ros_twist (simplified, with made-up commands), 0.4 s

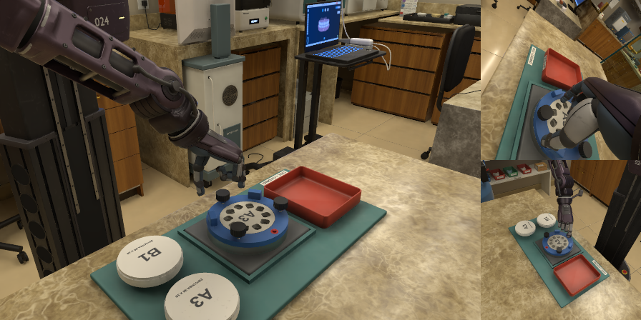R 449 -168 91, -1 -1 -100, 73 68 -1, 39, tips 13 5 105, 13 77 105, 5 36 63, -8 34 55, -18 32 50. Base. Camera 699 -678 427, -34 82 -45, 92 39 0

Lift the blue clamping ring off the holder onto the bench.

twist: {linear: {x: 0.012, y: -0.089, z: -0.006}, angular: {x: -0.01, y: 0.00, z: -0.15}}
gripper: {position: 0.015}
thumb: {thumb_x: 0.000, thumb_y: 0.029, thumb_z: 0.000}
index: {index_x: 0.000, index_y: -0.031, index_z: 0.000}
middle: {middle_x: 0.000, middle_y: 0.000, middle_z: 0.000}
ring: {ring_x: 0.000, ring_y: 0.000, ring_z: 0.000}
little: {little_x: 0.000, little_y: 0.000, little_z: 0.000}
cmd_vel: {linear: {x: 0.000, y: 0.000}, angular: {z: 0.000}}
